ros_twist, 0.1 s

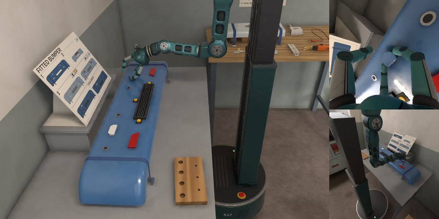R 542 -28 145, 60 3 -80, -80 -4 -60, 52, tips 0 -39 153, 28 16 154, -27 16 154. Base. Camera 190 1341 845, 11 -82 -56, -99 -9 -6

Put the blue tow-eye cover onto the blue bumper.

twist: {linear: {x: 0.000, y: 0.000, z: 0.000}, angular: {x: 0.00, y: 0.00, z: 0.00}}
gripper: {position: 0.037}
thumb: {thumb_x: 0.000, thumb_y: 0.000, thumb_z: 0.000}
index: {index_x: 0.000, index_y: 0.000, index_z: 0.000}
middle: {middle_x: 0.000, middle_y: 0.000, middle_z: 0.000}
cmd_vel: {linear: {x: 0.000, y: 0.000}, angular: {z: 0.00}}
